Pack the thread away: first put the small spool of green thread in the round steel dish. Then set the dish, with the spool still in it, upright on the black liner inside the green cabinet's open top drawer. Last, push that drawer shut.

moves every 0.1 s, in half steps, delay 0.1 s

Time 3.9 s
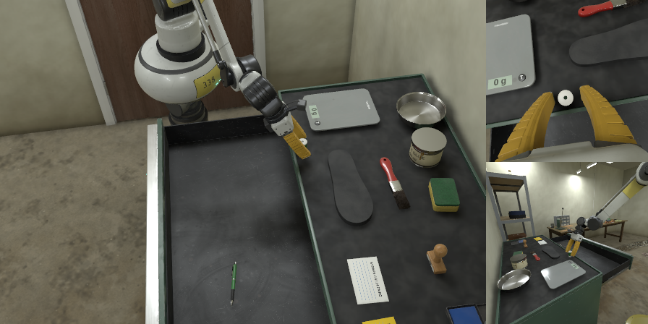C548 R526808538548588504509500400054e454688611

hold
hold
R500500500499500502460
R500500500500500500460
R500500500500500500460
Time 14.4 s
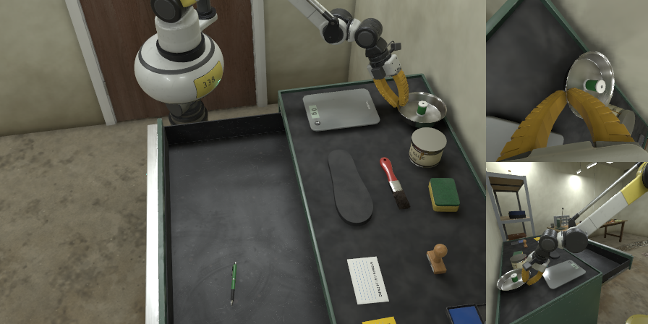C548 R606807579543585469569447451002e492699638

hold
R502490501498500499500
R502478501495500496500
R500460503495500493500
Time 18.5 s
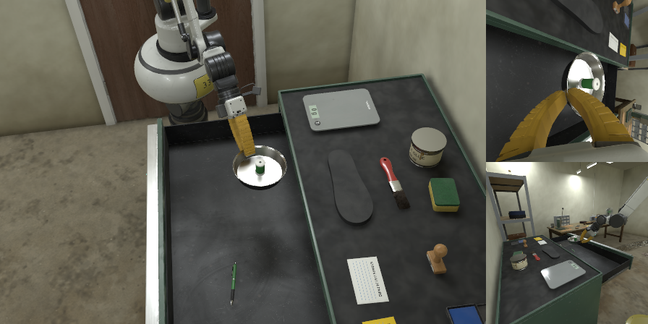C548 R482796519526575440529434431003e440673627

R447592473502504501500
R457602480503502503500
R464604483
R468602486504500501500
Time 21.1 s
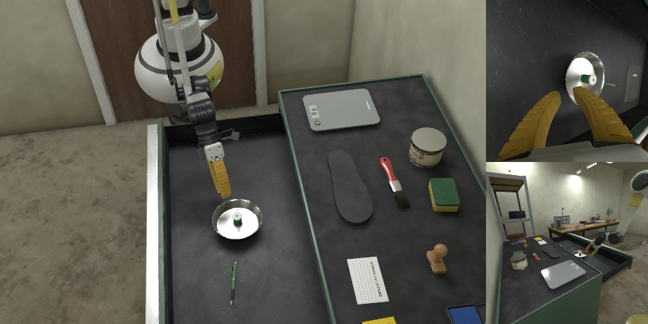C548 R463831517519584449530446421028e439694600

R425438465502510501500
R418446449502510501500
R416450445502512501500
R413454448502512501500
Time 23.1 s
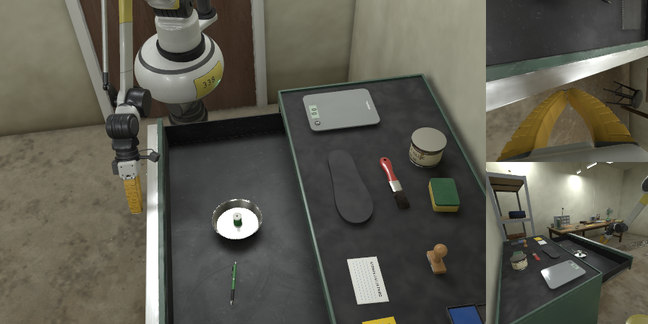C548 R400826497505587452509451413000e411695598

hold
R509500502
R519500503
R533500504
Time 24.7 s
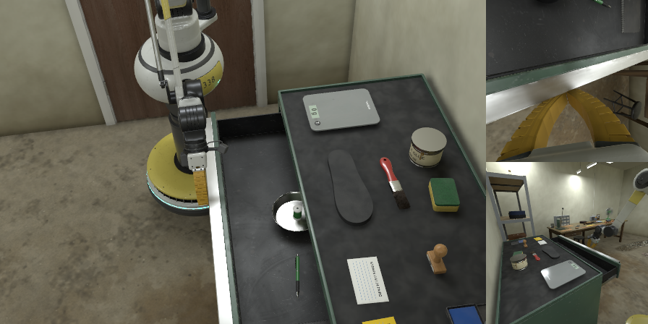C548 R452826503505587451509451413000e435693599

R620500512
R617500513
R620500512
R616500511
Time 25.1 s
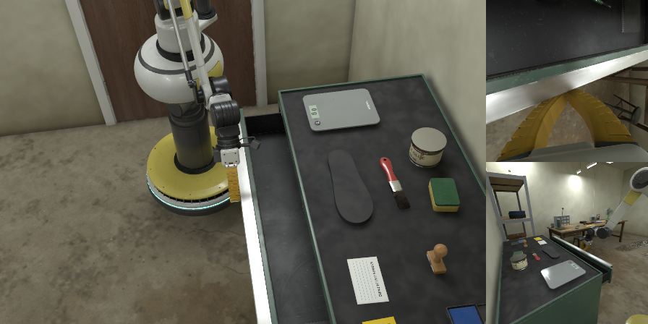C548 R475826505505587451509451413000e447694601

R612500510
R599500510
R582500509498500499500
R561500505
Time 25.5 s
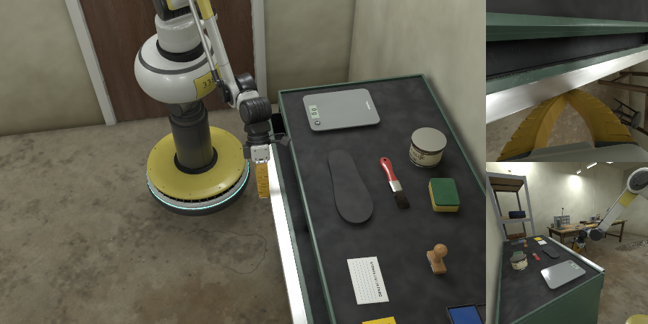C548 R496826507505587451509451413000e457697603

R549500504
R541500504
R537500502
R529500503
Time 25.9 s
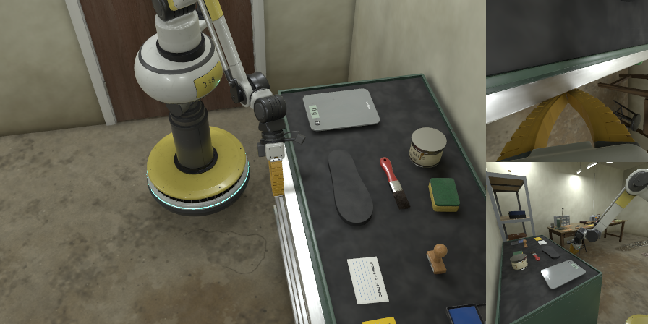C548 R505826508505587451509450414000e462699605

R517500501
R513500500
hold
hold
R503498500500500500500
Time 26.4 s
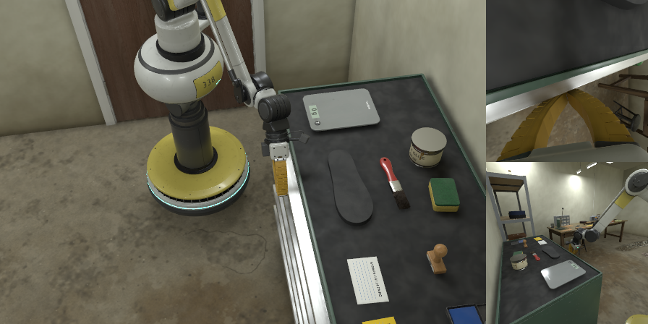C548 R507826508505587451509450414000e464699605

R490494499500500500540
R462486499500500500540
R435474503500500500540
R429460513500500500540
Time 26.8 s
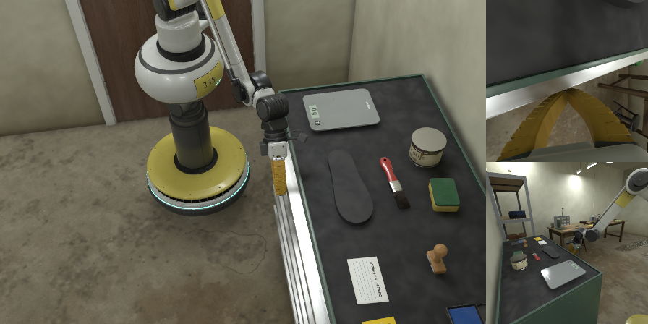C548 R504824508505587451509450414001e462698605

R437448525500500500540
R450450528500500500540
R462458526500502500540
R479472516502500501540
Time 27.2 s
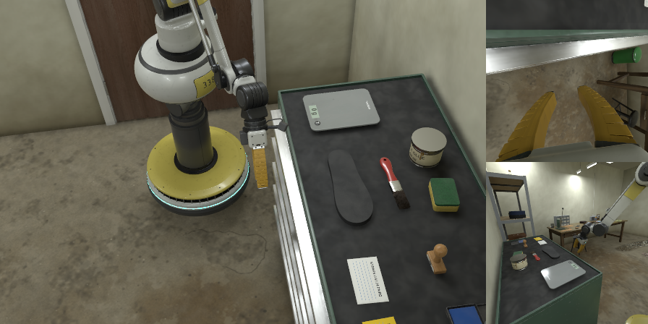C548 R491815512506587451509450414054e454688611

R487482510502500501533
R492490504
hold
hold
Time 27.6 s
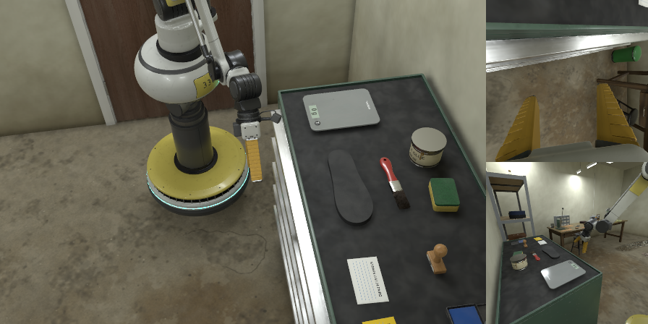C548 R488810515505587451509451413111e451684614

hold
hold
hold
hold
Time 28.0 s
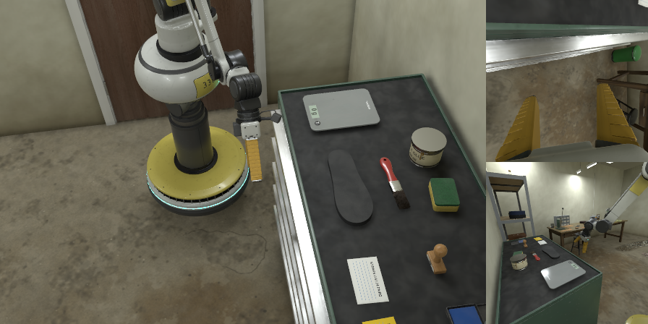C548 R488810515505587451509451413111e451684614

hold
hold
hold
hold
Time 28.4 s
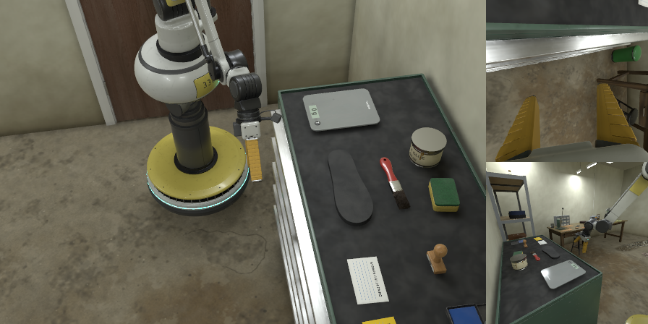C548 R488810515505587451509451413111e451684614

done
